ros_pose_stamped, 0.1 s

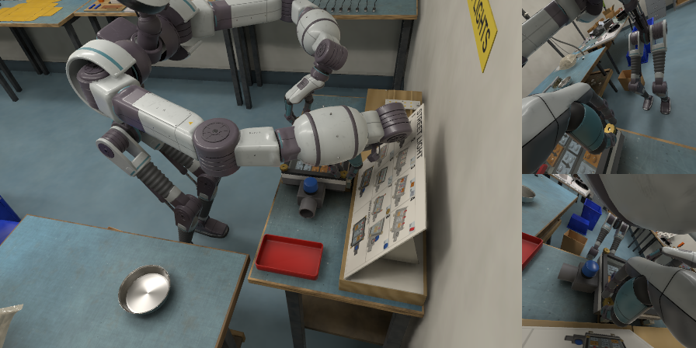R 812 -101 916, 1 2 -100, -97 23 0, 15, tips 22 39 153, 34 74 155, 8 76 154. L 588 126 916, -1 1 -100, 67 74 0, 15, tips 20 -38 153, 35 -72 155, 8 -74 154. Base. Camera 989 -912 1769, -35 61 -71, 91 39 -12
right_pose: {position: {x: 0.8120, y: -0.1006, z: 0.9158}, orientation: {x: -0.622, y: 0.783, z: 0.005, w: 0.008}}
right_gripper: {position: 0.0151}
right_thumb: {thumb_x: 0.0217, thumb_y: 0.0395, thumb_z: 0.1531}
right_index: {index_x: 0.0337, index_y: 0.0738, index_z: 0.1549}
right_middle: {middle_x: 0.0082, middle_y: 0.0761, middle_z: 0.1540}
left_pose: {position: {x: 0.5876, y: 0.1256, z: 0.9156}, orientation: {x: -0.360, y: -0.933, z: -0.004, w: 0.008}}
left_gripper: {position: 0.0148}
left_thumb: {thumb_x: 0.0197, thumb_y: -0.0376, thumb_z: 0.1528}
left_index: {index_x: 0.0349, index_y: -0.0717, index_z: 0.1552}
left_middle: {middle_x: 0.0082, middle_y: -0.0737, middle_z: 0.1543}
base: {forward: 0.0000, left: 0.0000, turn_left: 0.000}

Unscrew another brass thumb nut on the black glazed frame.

right_pose: {position: {x: 0.8118, y: -0.0999, z: 0.9158}, orientation: {x: -0.771, y: 0.636, z: -0.001, w: 0.003}}
right_gripper: {position: 0.0000}
right_thumb: {thumb_x: 0.0237, thumb_y: 0.0635, thumb_z: 0.1451}
right_index: {index_x: 0.0317, index_y: 0.0620, index_z: 0.1509}
right_middle: {middle_x: 0.0082, middle_y: 0.0661, middle_z: 0.1500}
left_pose: {position: {x: 0.5875, y: 0.1253, z: 0.9158}, orientation: {x: -0.184, y: -0.983, z: -0.001, w: 0.002}}
left_gripper: {position: 0.0000}
left_thumb: {thumb_x: 0.0247, thumb_y: -0.0606, thumb_z: 0.1458}
left_index: {index_x: 0.0309, index_y: -0.0577, index_z: 0.1502}
left_middle: {middle_x: 0.0082, middle_y: -0.0627, middle_z: 0.1493}
base: {forward: -0.0001, left: 0.0000, turn_left: 0.000}
